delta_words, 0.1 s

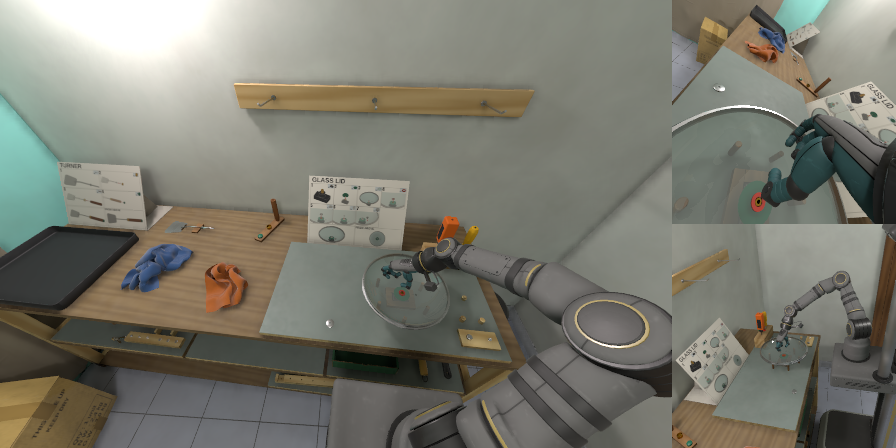R 188 616 410, -6 100 -8, -81 0 59, 22, tips 14 15 91, 14 64 91, 5 36 62. Base. Camera 747, 0 67 75, 100 0 0

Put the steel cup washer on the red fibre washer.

R left 59 up 14 near 19 tipaway 0 open 1t500500500i500500501m500500500 B500500500
